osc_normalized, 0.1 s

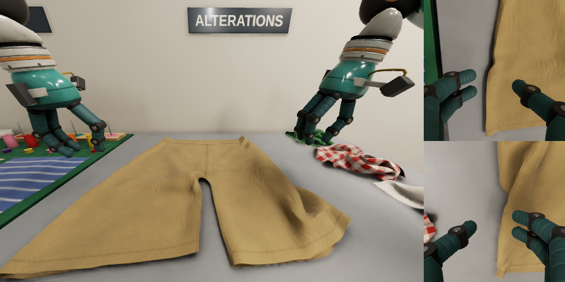R 493 -238 888, 8 15 -99, -25 96 12, 43, tips 0 -31 146, 12 30 147, -12 30 147. L 470 272 874, 14 -9 -99, -2 -100 9, 44, tips 0 31 146, 12 -30 147, -12 -30 147. Base. Head 0 23. Camera 196 0 1002, 92 0 -39, 0 -100 0

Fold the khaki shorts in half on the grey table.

[-0.072, 0.001, -0.018, -0.038, 0.012, 0.037, 0.30, 0.000, 0.000, 0.000, 0.000, 0.000, 0.000, 0.000, 0.000, 0.000, -0.100, 0.002, -0.015, 0.017, 0.028, 0.011, 0.31, 0.000, 0.000, 0.000, 0.000, 0.000, 0.000, 0.000, 0.000, 0.000, 0.000, 0.000, 0.000, 0.000, 0.000]
